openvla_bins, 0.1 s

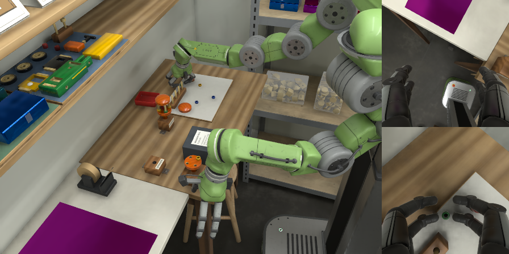R -53 -215 1690, -11 42 90, 91 -32 26, 25, tips 18 -20 130, 18 21 131, -18 20 131, -18 -20 131. L 34 231 983, -19 75 64, -8 -66 75, 126, tips 18 74 147, 18 -74 147, -18 -74 147, -18 74 147. Base. Camera 979, -7 -74 -66

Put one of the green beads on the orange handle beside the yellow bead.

128 129 129 128 127 128 50 128 128 128 128 128 128 128 128 128 128 128 128 128 128 128 128 128 128 255 128 128 128 128 128 128 128 128 128 128 128 128 128 128 128
